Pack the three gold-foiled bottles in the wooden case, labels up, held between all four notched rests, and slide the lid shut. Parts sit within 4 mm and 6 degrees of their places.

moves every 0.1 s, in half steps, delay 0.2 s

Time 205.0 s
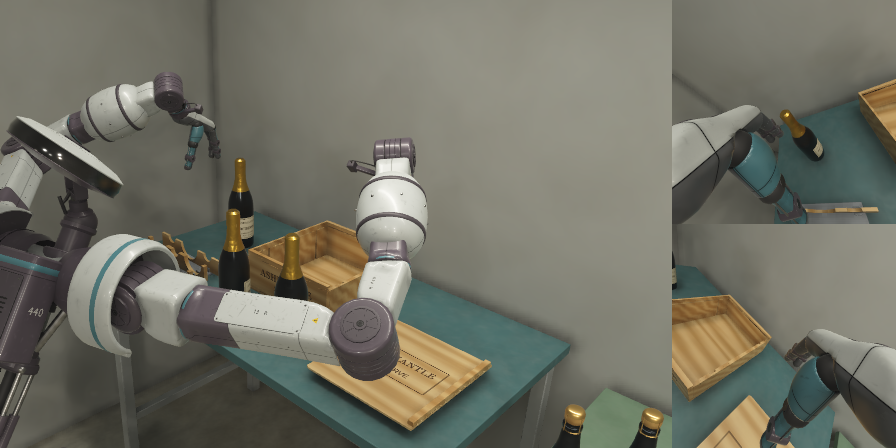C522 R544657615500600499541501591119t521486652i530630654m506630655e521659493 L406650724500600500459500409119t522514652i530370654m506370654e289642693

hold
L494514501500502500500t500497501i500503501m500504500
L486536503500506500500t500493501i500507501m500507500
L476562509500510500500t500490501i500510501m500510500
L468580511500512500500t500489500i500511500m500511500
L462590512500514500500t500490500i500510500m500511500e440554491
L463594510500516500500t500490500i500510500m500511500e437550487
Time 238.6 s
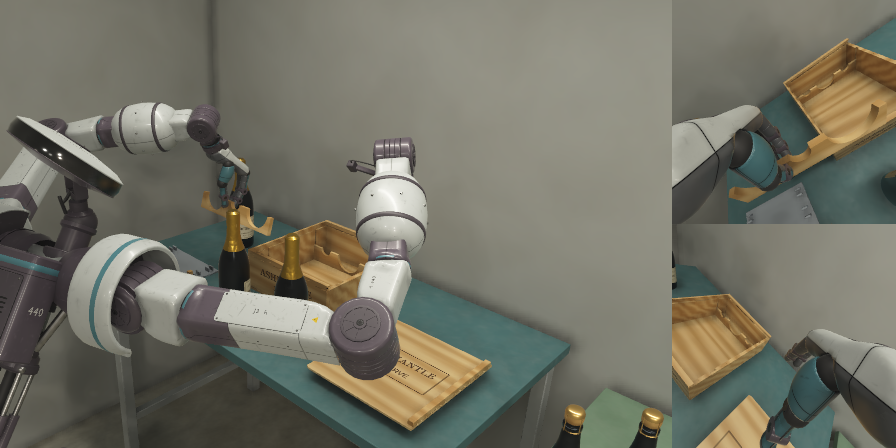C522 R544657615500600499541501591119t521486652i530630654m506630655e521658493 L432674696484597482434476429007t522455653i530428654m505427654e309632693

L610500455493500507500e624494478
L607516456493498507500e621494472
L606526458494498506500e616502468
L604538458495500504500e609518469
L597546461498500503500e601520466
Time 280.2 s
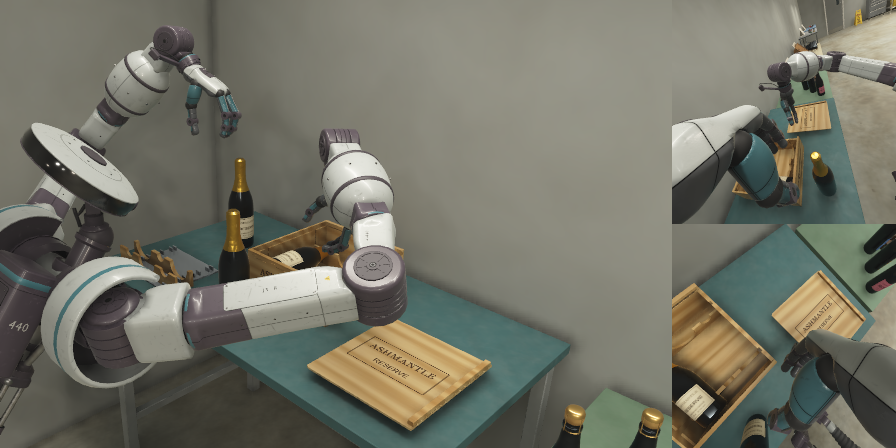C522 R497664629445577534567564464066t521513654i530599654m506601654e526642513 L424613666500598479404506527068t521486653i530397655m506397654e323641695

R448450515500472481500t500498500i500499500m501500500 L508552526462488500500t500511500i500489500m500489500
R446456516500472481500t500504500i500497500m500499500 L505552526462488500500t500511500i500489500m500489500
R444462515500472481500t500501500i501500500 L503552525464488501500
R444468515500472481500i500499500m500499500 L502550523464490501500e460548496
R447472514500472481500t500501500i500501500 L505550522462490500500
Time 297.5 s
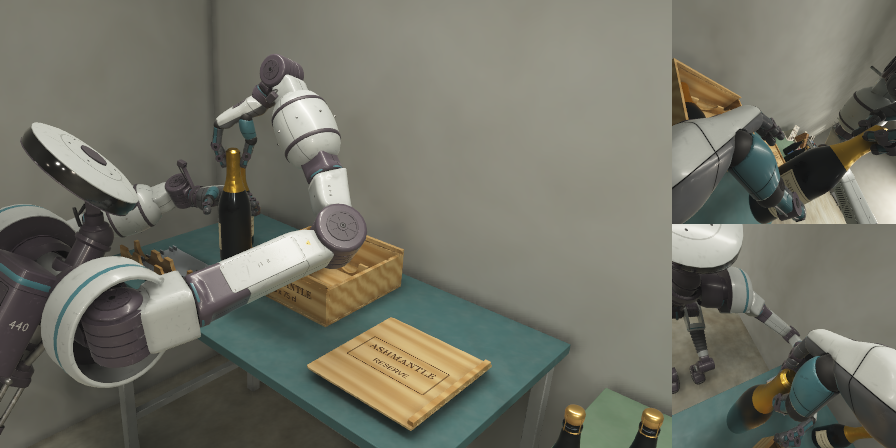C522 R442625644500600500401500514022t522536653i530583655m506573651e507643570 L436666664529500404404500471108t521506653i530377655m506378655e291708683

L498500492500496500500t500498500i499502500m500502500
L496504476499490497500t500496501i499501500m500501500
L496506460498484496500t500499500i499500500
L499506448498482496500t500499500i500499500
L505504447498486499500t500496500i500502500m500501500
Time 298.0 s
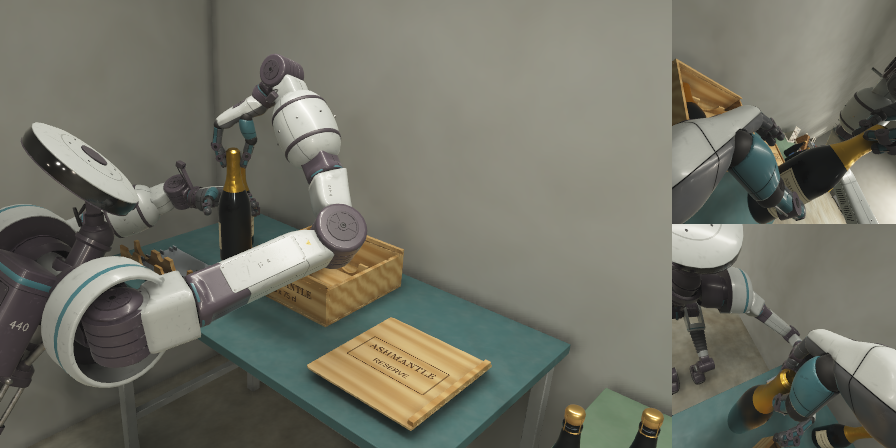C522 R442625644500600500401500514022t522535653i529583655m506573652e507643570 L436667662532500405405500468105t521505653i530379655m506379655e289708682

L509502451498492499500t500501500i500502500
L514500459t500495501i500502501m500502500
L516500463t500500499i500499500m500501500e507490507
L514498466t500498500i500503500m500504500e509490508
L510496473t500500499i500501499m500503500
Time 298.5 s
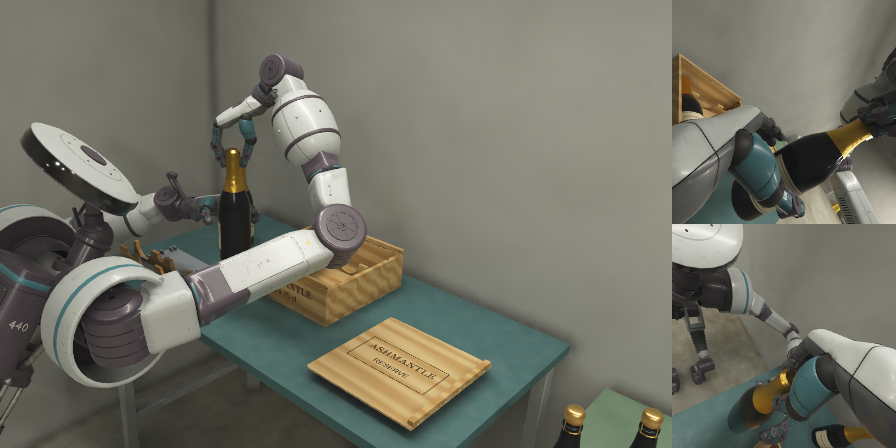C522 R442625643500600500401500514022t522535653i529583655m506573652e507643570 L438668650541497409409501459102t521503654i529380655m506380655e284707680

L506498483i500502499
Lt500497500i500499500
Lt500499500i500502500
Lt500498500m500501500
Lt500495500i500505500m500505500
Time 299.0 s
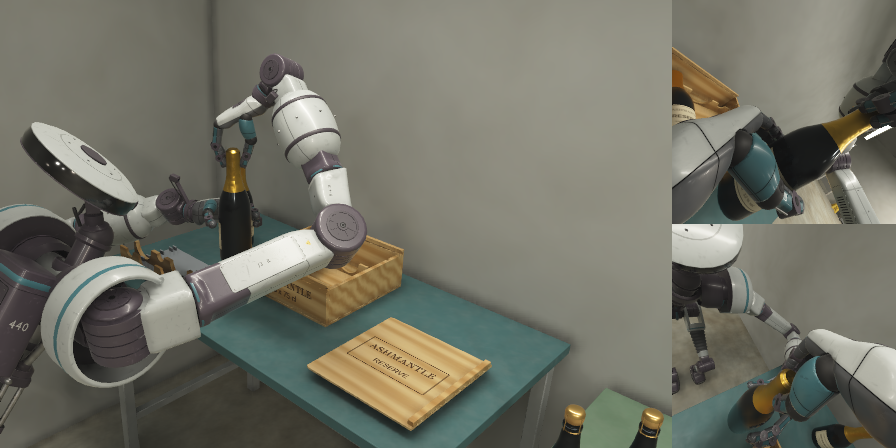C522 R442625644500600500401500514022t522535653i529583655m506573652e507643570 L441668645541497409409501459097t521500653i529382655m506383655e286706682

Lt500492500i500507500m500508500
Lt500490500i500510500m500510500
Lt500489500i500511500m500511500
Lt500501500i501504500m500499500
Rt502523493i500477492 Lt500491500i500503500m500502499
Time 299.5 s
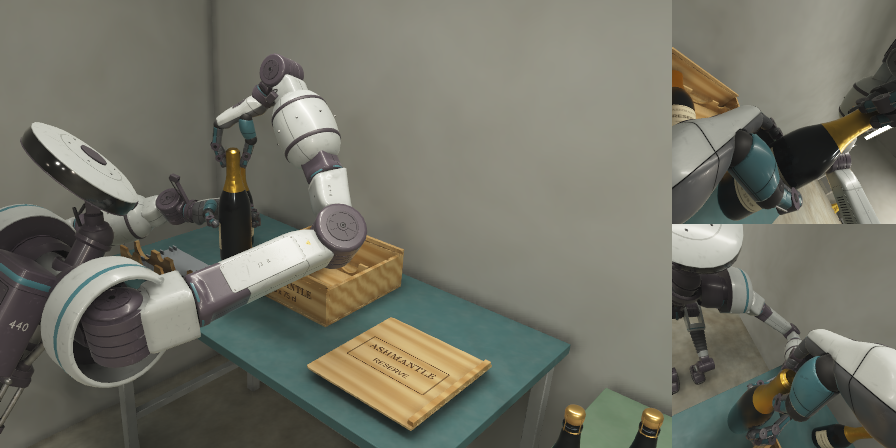C522 R442625644500600500401500514022t522535653i529583655m506573652e507643570 L441668645541497409409501459082t522493653i529390655m506390655e286706682

Lt500480499i500508500m500504499
Lt501471498i500515500m500509499
hold
Lt502472497i500518499m500511499
Lm500512499
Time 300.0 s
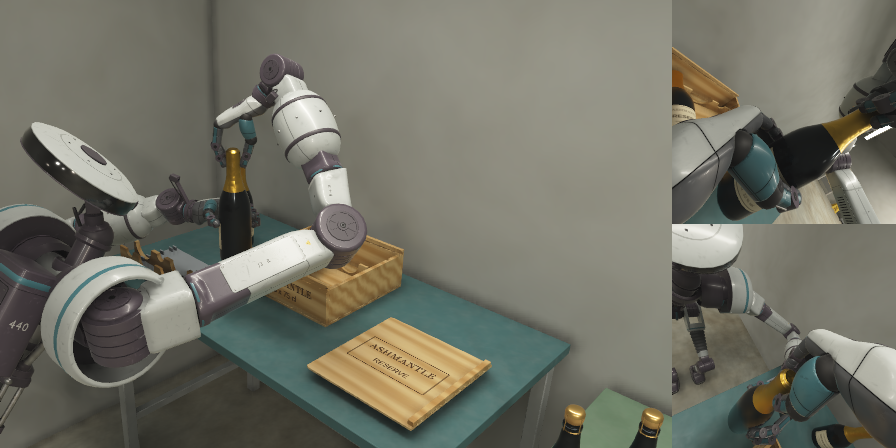C522 R442625644500600500401500514022t522535653i530583655m506573652e507643570 L441668645541497409409501459079t521490653i530391655m506391654e286706682

hold
R498498499t502518495i500481495
Rt501507498i500493498
Rt500499500i500501500m500501500 L499498497
R499494497
Rt500499500i499500500m500502500
Rt500499500i499500500
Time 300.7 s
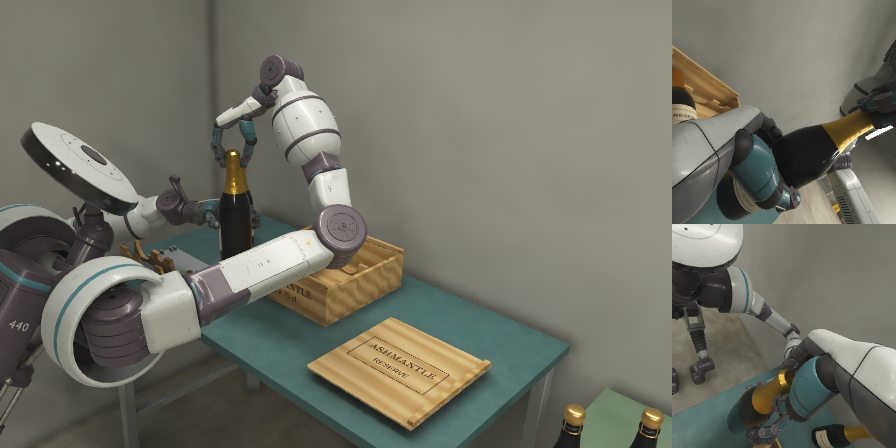C522 R442625644500600500401500514024t522534653i530585656m506574652e507644570 L441668645541498409409501459078t519490653i529392655m505391654e286706682

Rt500497500i500501499m500503500
Rt500494500i500504499m500508501 Lt507472498
Rt500492500i500507499m500513502
Rt499493500i500507499m500512502
Ri500504499m500508501
Ri500499500m500504501
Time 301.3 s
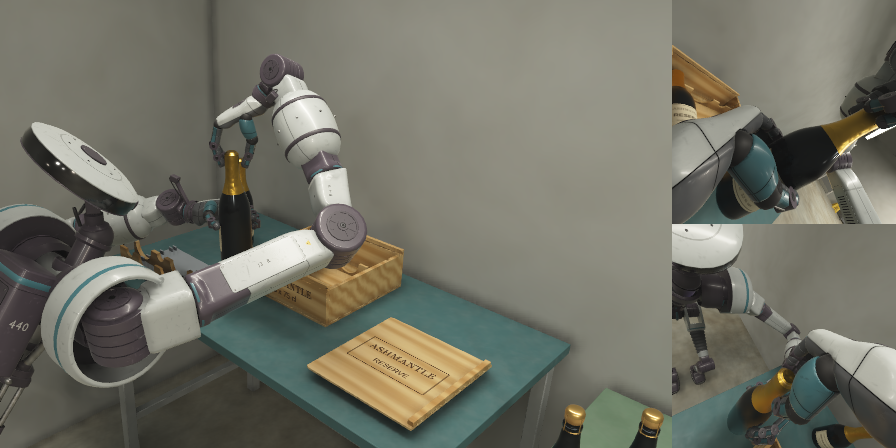C522 R442625644500600500401500514037t522529653i530590655m506582653e507643570 L441668645541498409409501459078t518491653i528392654m505391654e286706682

R498496499 Lt509471498m501511499
R498480499
R498458496m500501500e490470505
R498434496e483448504
R498420496 Lt510471498i500516500
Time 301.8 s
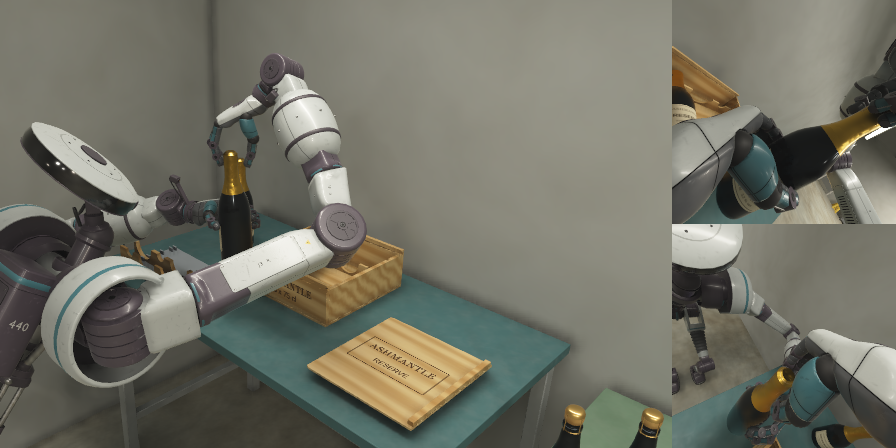C522 R442624644500600500401500514046t521525653i530592655m506591654e507643571 L441668645541498409409501459078t517491653i529392654m505391654e286706682

R498426499
R497438498 Lt505472498i501517500
R498466499501500498500 L509494508500498504500
L524494517499496509500
L545492530498494515500
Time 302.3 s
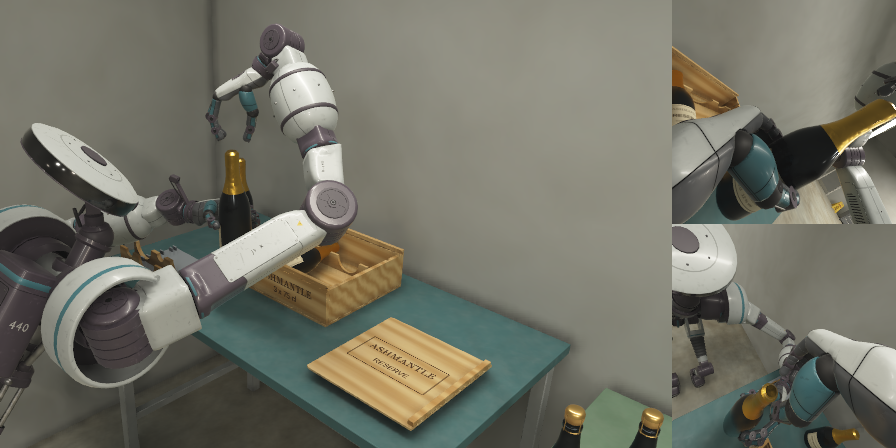C522 R442607644500600500401500514046t521525653i530592655m506591654e501630573 L441668645541498409409501459078t518491653i528392655m504391654e286706682

L560494540496492521500
L573492550496490526500e558440536
L582492558494488529500e567434537
R498498496 L587490561494488532500e577436536
L588492559494486532500e579436532
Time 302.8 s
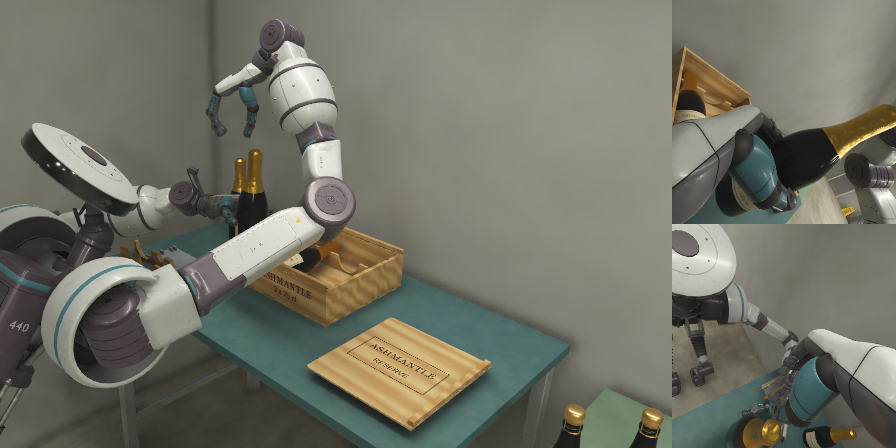C522 R442605644501600500401501514046t521525653i530592655m506591654e501629573 L454669653545501411412486455078t514491653i528393655m505391655e295698688

L586490555496484533500
L582492551495484535500
L574494541495482535500
L564498533495480535500
L558498524496478533500
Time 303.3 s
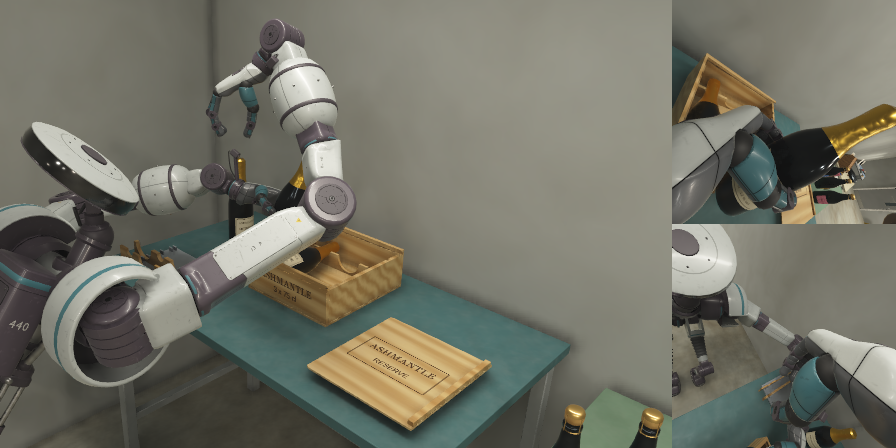C522 R442605644501600500401501514046t521525653i530592655m506591654e501629573 L476669668552510415425459448078t514490653i529392655m505390655e316684696

L554498519496478533500e560434506
L552500515496480533500e562436503
L548500513496480533500
L548502511496478533500
L544502509494478532500
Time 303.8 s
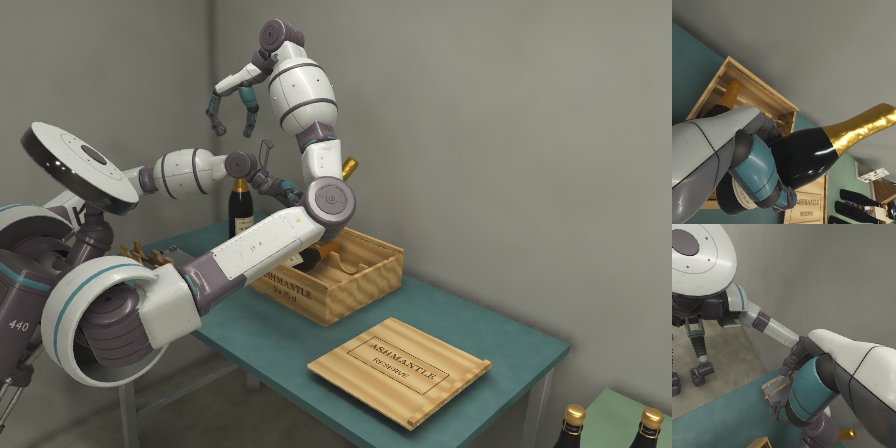C522 R442605644501600500401501514046t521525653i530592655m506591654e501629573 L492672675561523424450437441078t515489653i529391655m505389655e333669698

L541502506494480532500
L538504503497480531500
L534504495497480531500
L528506489496478533500e565448482
L522508483496478533500e562452480
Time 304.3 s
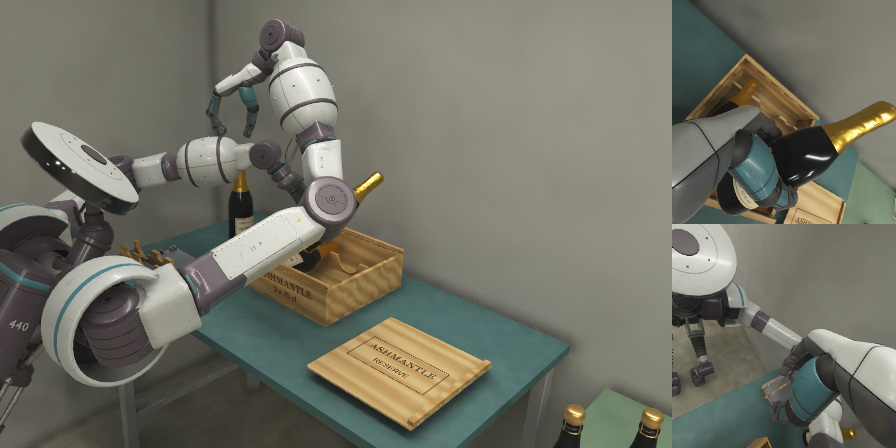C522 R442605644501600500401501514046t521525653i530592655m506591654e501629573 L504675678565537434481424438078t517488653i529390655m505388655e350657696

L516508477496480533500e559454478
L511510471494480532500
L507512466494480532500
L503514462496482533500
L501514461497482531500
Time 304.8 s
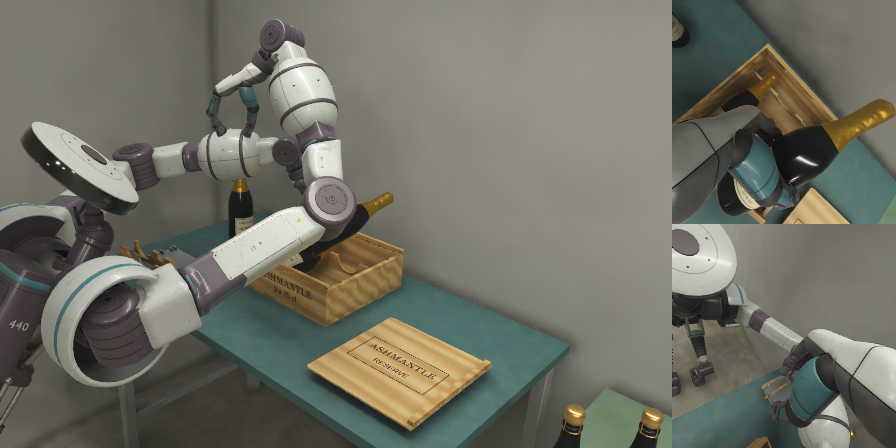C522 R442605644501600500401501514046t521525653i530592655m506591654e501629573 L510681674563553444515420442078t519487654i529389655m505388655e366647691

L500512462497482528500
L500510469496484526500
L499506476496488521500
L499500483498492515500
L496496491
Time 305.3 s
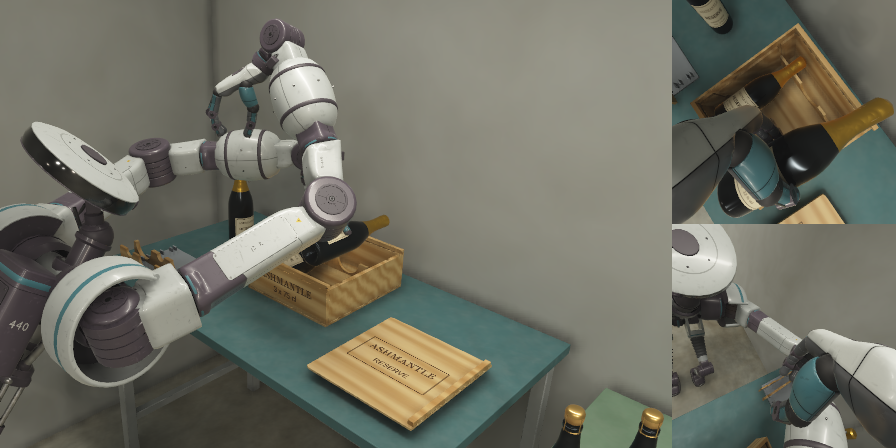C522 R442605643501600500401501514046t521525653i530592655m506591654e501629573 L511687666556567451545426450078t520487654i529389655m505388655e379641684

hold
L496490500500500500500
hold
hold
Lt501475497i500521499
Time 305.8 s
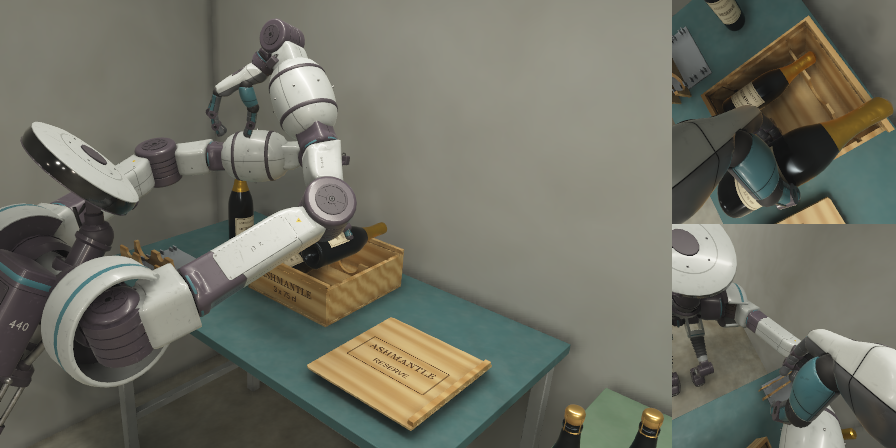C522 R442605644501600500401501514046t521525653i530592655m506591654e501629573 L511688663553570453552429453078t521487654i529389655m505388655e383641682

L498496499
L501504498501498498500
R497498498 L504520498501496498500e502504501
L501538498e503510502
L497550501
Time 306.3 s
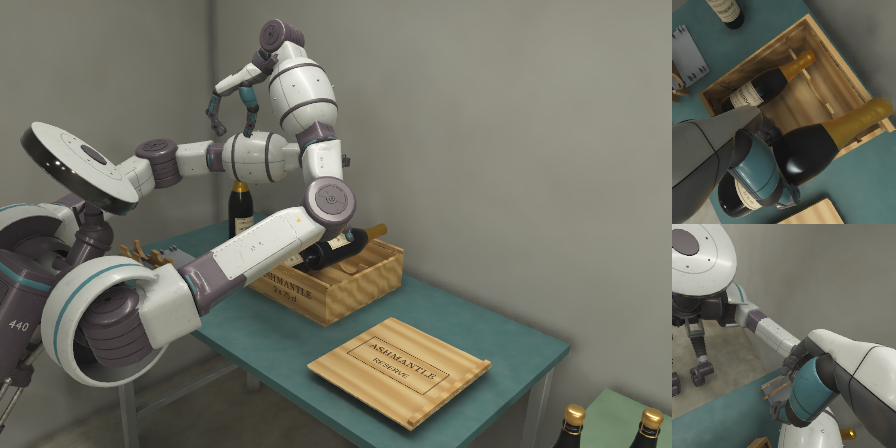C522 R442605644501600500401501514046t521525653i530592655m506591654e501629573 L512690663554570453552429453078t521487654i529388655m505388655e384641682

L496556502
L496554502t500476496
L497554498
L497550498e501518503
L499540497e502512501
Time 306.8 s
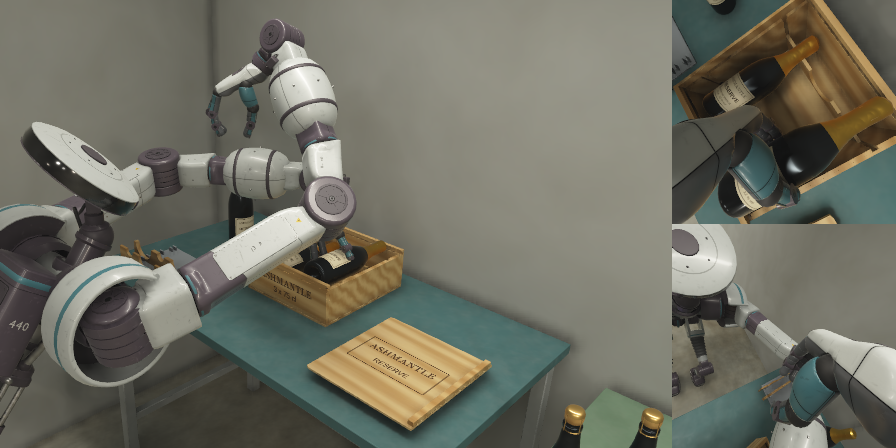C522 R442605644501600500401501514046t521525653i530592655m506591654e501629573 L513706663554570454552429453078t521487654i529388655m506388655e384648684

L499530497t502476497
L498522496
L498510499
hold
L496492500
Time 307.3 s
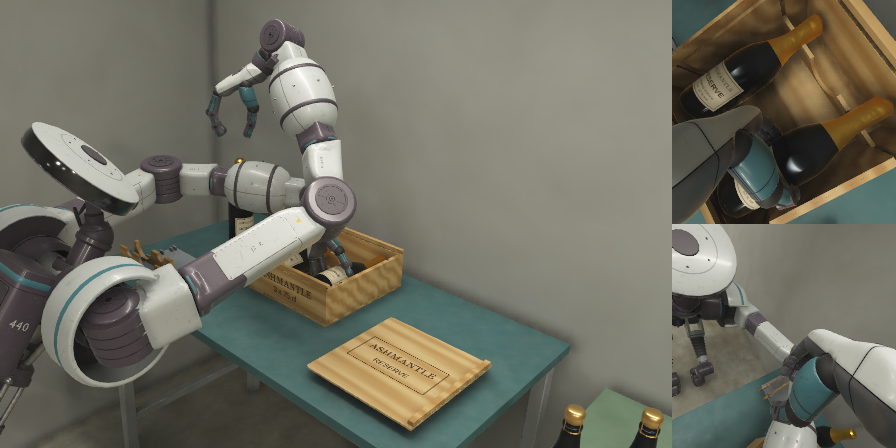C522 R442605644501600500401501514046t521525653i530592655m506591654e501629573 L513717662554570454552428453078t521487653i529388655m506388655e384653684

L496490500
hold
L497494501
L498498499
L498502499
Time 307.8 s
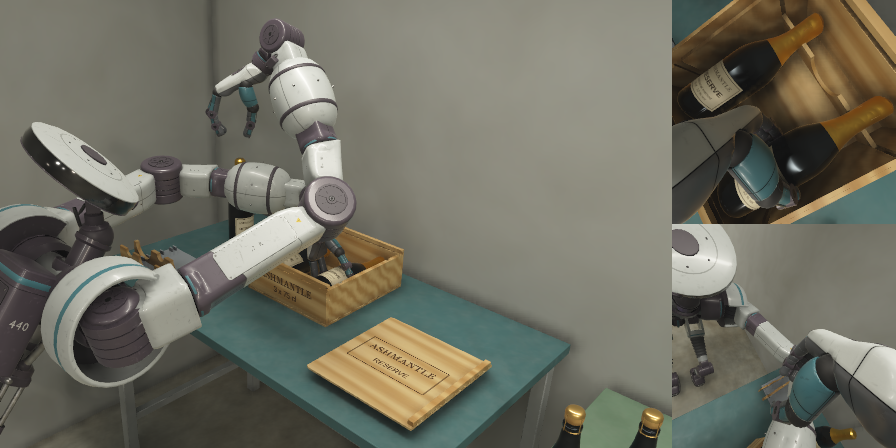C522 R442605644501600500401501514046t521525653i530592655m506591654e501629573 L513718663554570454552429453078t521487653i529388655m506388655e384654684

L498504499
L497504501502502501500
L496502500
L496498500500500500500
hold
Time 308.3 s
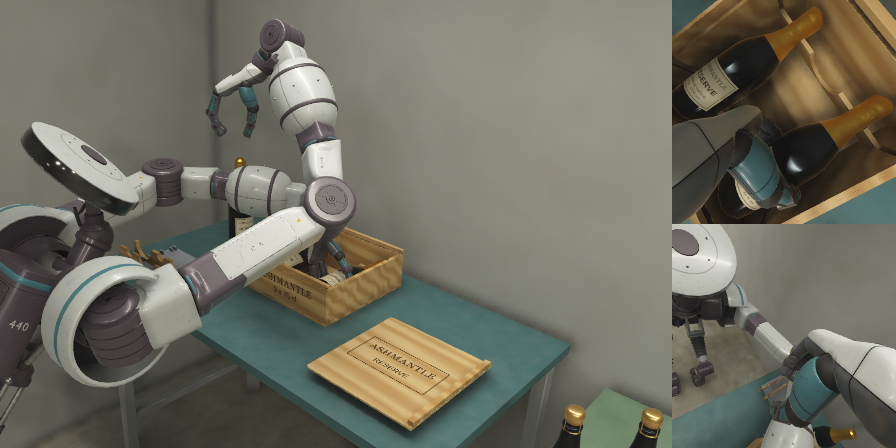C522 R442605644501600500401501514046t521525653i530592655m506591654e501629573 L514721662554570454552429453078t522487653i529388655m505388655e385656684

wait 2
Lt499480498i500516500m500511499
Lt500492500i500506500m500504500
Lt500501500i500499500m500499500
hold
Li500499500m500499500
Lt500501500
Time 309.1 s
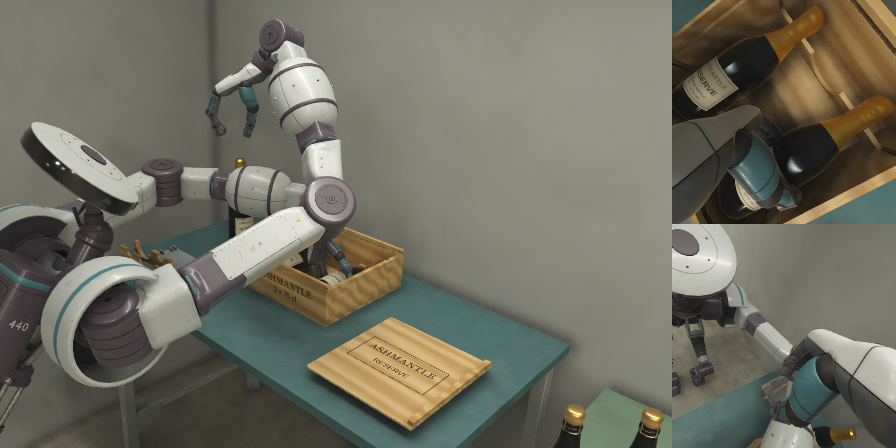C522 R442605643501600500401501514046t521525653i530592655m506591654e501629573 L513721662554570454552429453080t522489653i530388655m506388655e385656684

Lt500503500i500498500m500498500
Lt500505500i500497500m500496500
Lt500503500i500496500
Lt500503500i500499500m500499500
Lt500504500i500501500m500501500
L495494504i500503500m500503499
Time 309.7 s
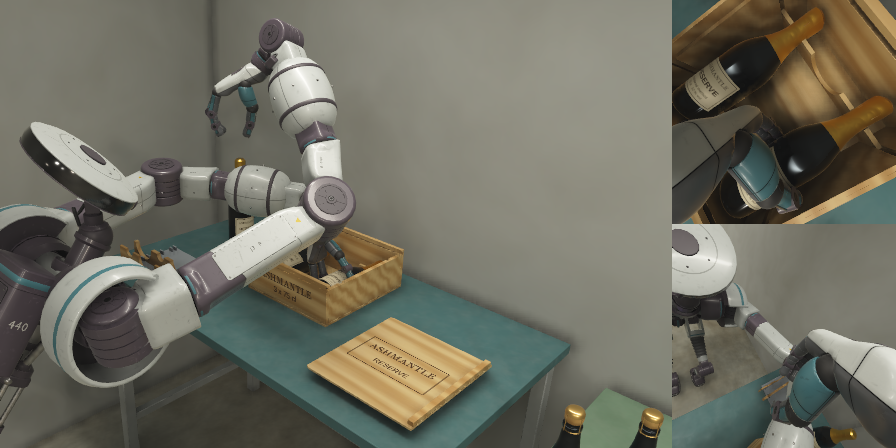C522 R442605643501600500401501514046t521525653i530592655m506591654e501629573 L513720662554570454552429453090t522493653i530383655m506383655e385656684

L489486510
L483476516i500503500m500503500
L478470517i500503500m500502500
L478460517m500502500
L482448514e482472506
L489428510e491458499
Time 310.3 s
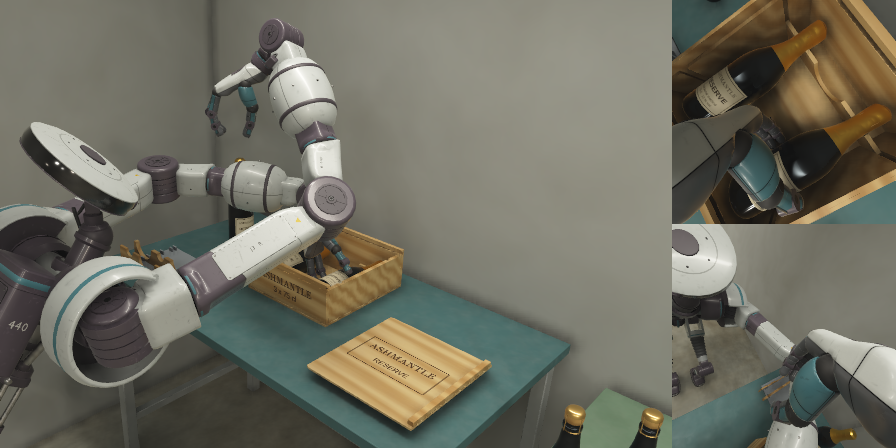C522 R442605643501600500401501514046t521525653i530592655m506591654e501629573 L510716665554570454552429453089t522497653i530387654m506387655e381654686

L496412502e497450493
L500400500
L501404498
L501418498
L502436501
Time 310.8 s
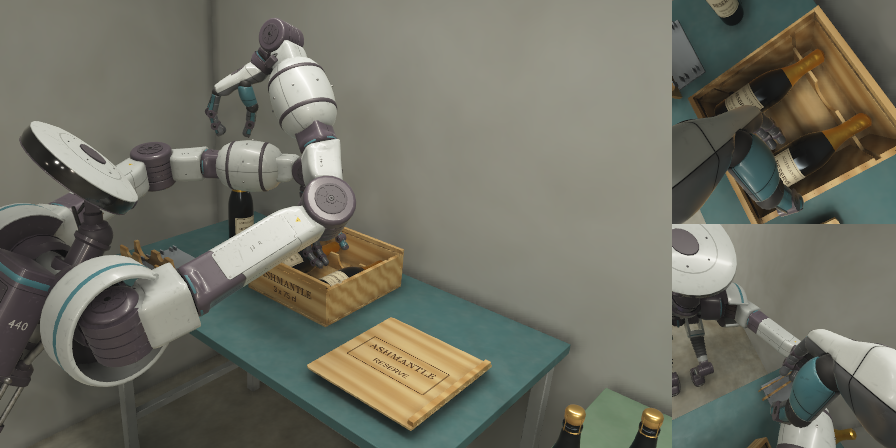C522 R442605643501600500401501514046t521525653i530592655m506591654e501628573 L507697667554570454552429453088t522497653i530388654m506387654e379644685

L500462500
hold
hold
hold
hold
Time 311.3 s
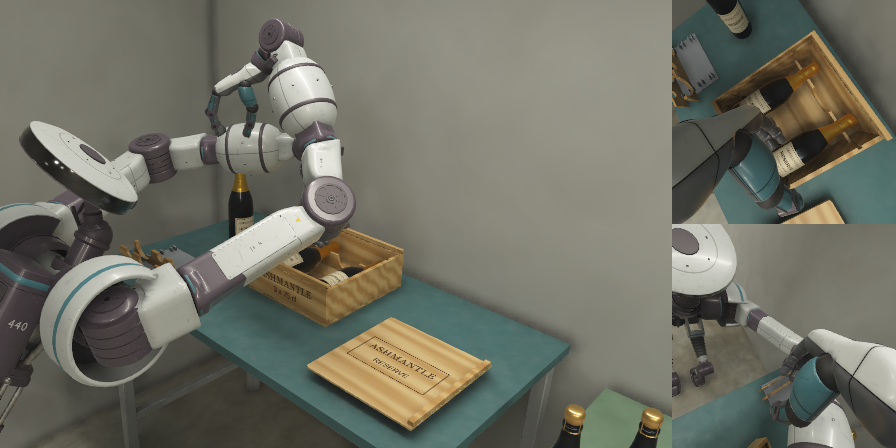C522 R442605643501600500401501514046t521525653i530592655m506591654e501629573 L507683667554570454552429453088t522497653i530388654m506388654e380638684

hold
L501502503
hold
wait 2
R502500501496506507500t500497500i500503500m500503500 L499492525504508500500t500497500i500504500m500503500e497490498
R503500502492512514500t500493500i500506500m500507500 L498482553508518498500t500493500i500507500m500507500e494486499
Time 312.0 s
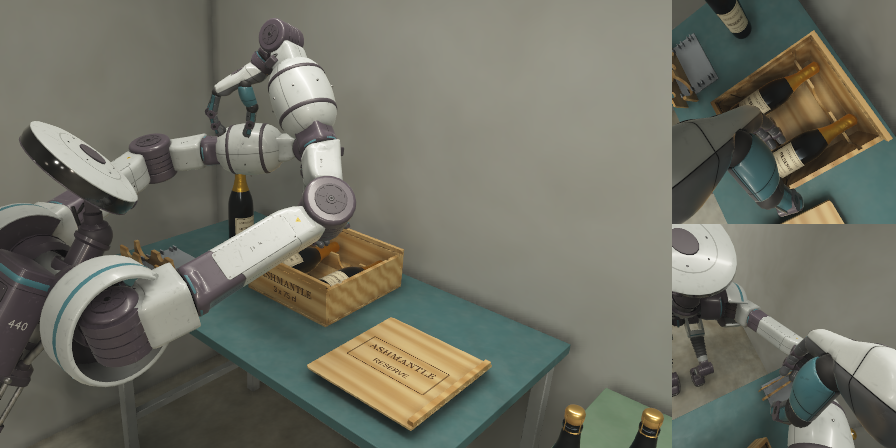C522 R442605643501600500401501514046t521525653i530592655m506591654e501629573 L508683667554570454552429453088t522497653i530388654m506388654e380638684

R507502504486518519500t500490500i500509500m500510500 L496472582514528497500t500490500i500510500m500510500
R509504505483520524500t500489500i500511500m500511500 L496468598517532496500t499489500i500511500m500511500
R516514512481522526500t500488500i500511500m500511500 L496468606517534496500t499490500i500505500m500505500
R522522518483522527500t500488500i500512500m500511500 L496468606517536496500t500497500i500505500m500505500
R527532524483524527500t500488500i500511500m500511500 L495468603518536497500t500498500m500503500e508486491
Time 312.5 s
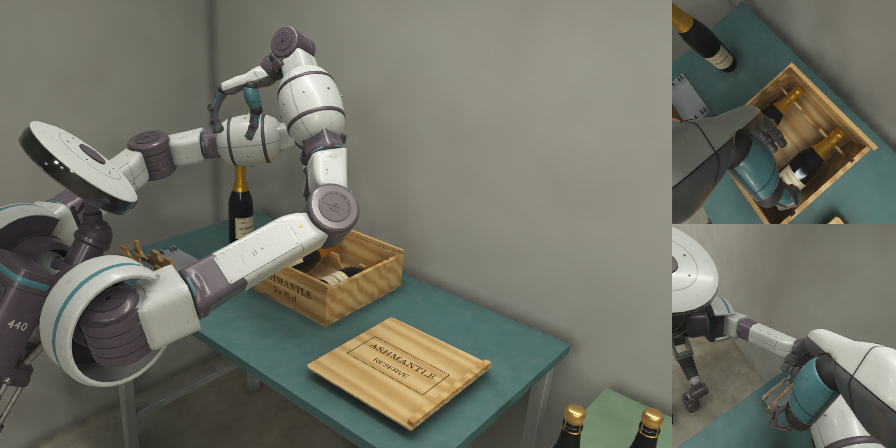C522 R442605644485598491405488527068t521514653i530602655m506603654e503633572 L506678685545574450539433437066t521486653i530400654m506399654e379636683

R531538526481524526500t500489500i500511500m500511500e525550483 L490468600519536495500i500502500m500501500e509484494
R533538527481522526500t500489500i500511500m500511500e523550481 L485468592519534495500t500493500i500505500m500502500e500486496
R531538526483522527500i500507500e523552479 L477468587519534495500t500498500i500501500m500501500
R530540528483524527500 L471470581519536495500t500497500i500502500m500502500
R531542526481524526500 L469474577519536495500t500502500i500498500m500501500
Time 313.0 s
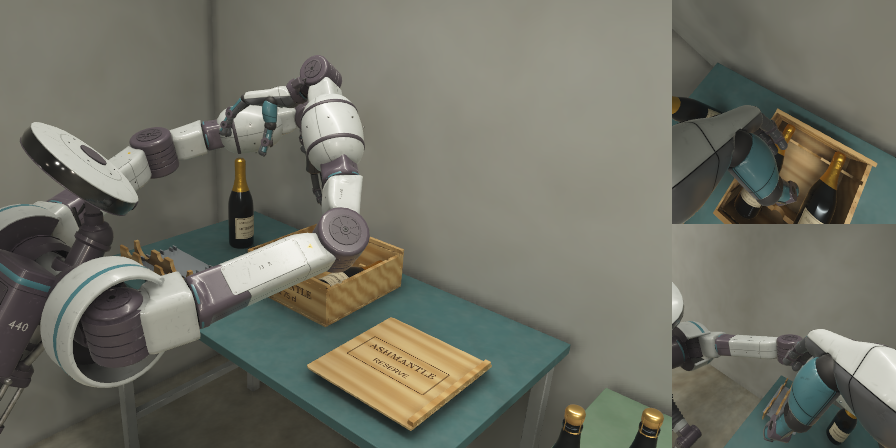C522 R449613650460590481417474549104t521496653i530621655m506620654e509645569 L503670710531580449513443419056t521480653i530404655m506402654e381634682

R531542526481522526500 L466476571519536495500
R531540526483522524500 L461474567519534495500
R531540526484524526500 L456474564518534497500m500499500
R530540523483524527500 L453476560517534496500e468490511
R530542523481524526500 L454478556517536496500
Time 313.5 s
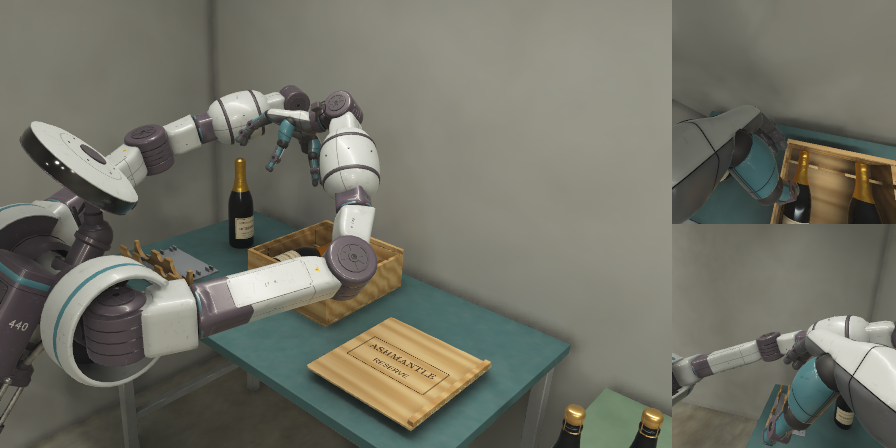C522 R455623657437574478436466569108t521494653i530622655m506622654e513659564 L493663730518587455484457411057t521481653i530403655m506403654e377632683

R532544524481522526500e515548469 L449478556518536497500
R529544525481522526500 L447476552517536496500
R527546524483524527500 L442478549517536496500
R527546521484524526500 L438480544517536496500
R527550521483524524500 L435482540517534496500
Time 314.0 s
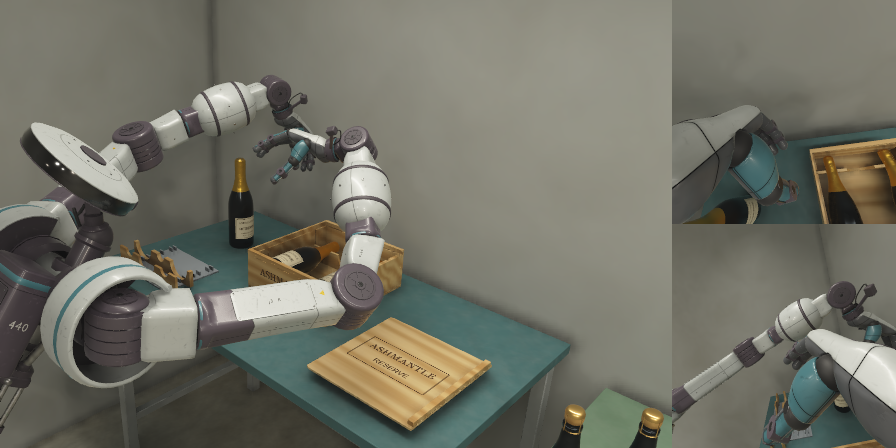C522 R462633663417554482460467586108t521494653i530622655m506622654e517672556 L480657744507593464454471416058t521481653i530403655m506402654e369631686

R527552521481524526500e508546460 L431482535517534496500e433502517
R527554521481524526500e507546458 L427482530517536496500e426502517
R526556519483522527500e506546457 L421482524517536496500
R522558518483522527500e505548458 L416486518517536496500
R522560518481524526500 L410488517517536496500
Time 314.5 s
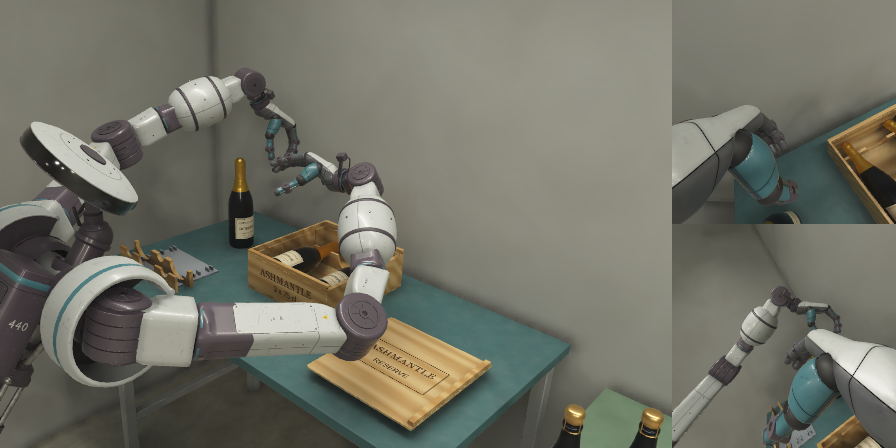C522 R468645669405531495487476596108t521494653i530622655m506622654e519685547 L462653754501598479428485432058t521481653i530403655m506402654e353632691

R522562518481524526500 L407488513515536498500
R523562516483524524500 L407488510515536498500
R521562515483522524500 L410488508514536497500e422514504
R518552513485520521500 L420490507511530497500
R513542510488516519500e500518474 L437492506508522498500
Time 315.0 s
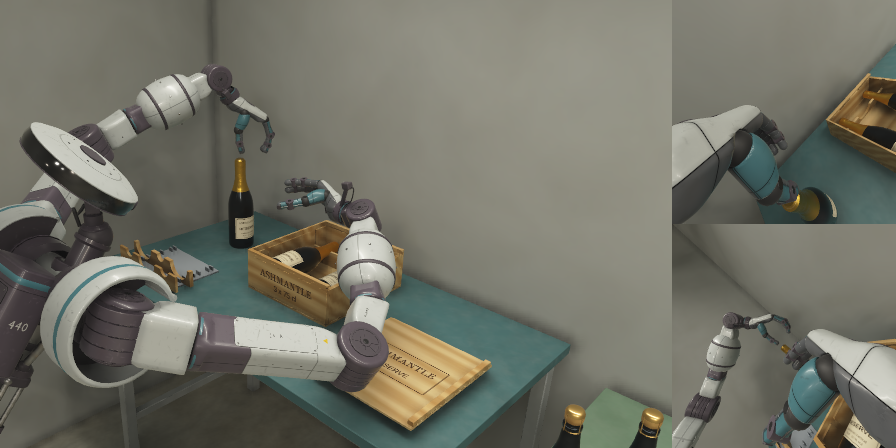C522 R474660675401509512511491599108t521494653i530622655m506622654e520697536 L439649758499600495410497457058t521481653i530403655m506402654e330637694

R507520507 L466498502504512500500
R503510502
L503502499
hold
hold
